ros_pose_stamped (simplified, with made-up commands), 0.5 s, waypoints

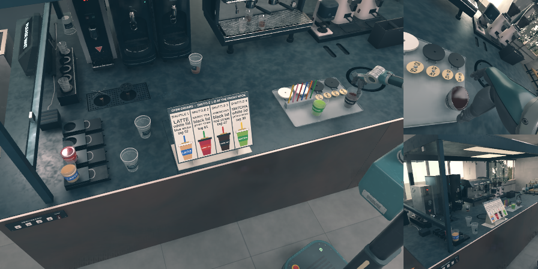R 607 -585 144, 1 0 -100, 78 -63 1, 96, tips 15 -11 123, 24 105 124, 6 105 125, -10 40 66, -21 39 60. Base. Camera -111 958 1438, 54 -35 -77, -54 -84 0
pose: {position: {x: 0.6068, y: -0.5852, z: 0.1443}, orientation: {x: 0.902, y: 0.432, z: 0.007, w: 0.001}}
gripper: {position: 0.0960}
thumb: {thumb_x: 0.0151, thumb_y: -0.0110, thumb_z: 0.1233}
index: {index_x: 0.0236, index_y: 0.1048, index_z: 0.1245}
middle: {middle_x: 0.0064, middle_y: 0.1053, middle_z: 0.1252}
ring: {ring_x: -0.0098, ring_y: 0.0402, ring_z: 0.0659}
little: {little_x: -0.0212, little_y: 0.0395, little_z: 0.0596}
base: {forward: 0.0000, left: 0.0000, turn_left: 0.000}

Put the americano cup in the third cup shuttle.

pose: {position: {x: 0.6051, y: -0.5849, z: 0.1081}, orientation: {x: 0.900, y: 0.436, z: 0.004, w: -0.001}}
thumb: {thumb_x: 0.0156, thumb_y: -0.0124, thumb_z: 0.1225}
index: {index_x: 0.0236, index_y: 0.1063, index_z: 0.1238}
middle: {middle_x: 0.0064, middle_y: 0.1065, middle_z: 0.1252}
ring: {ring_x: -0.0099, ring_y: 0.0403, ring_z: 0.0658}
little: {little_x: -0.0207, little_y: 0.0396, little_z: 0.0589}
base: {forward: -0.0002, left: -0.0001, turn_left: 0.000}
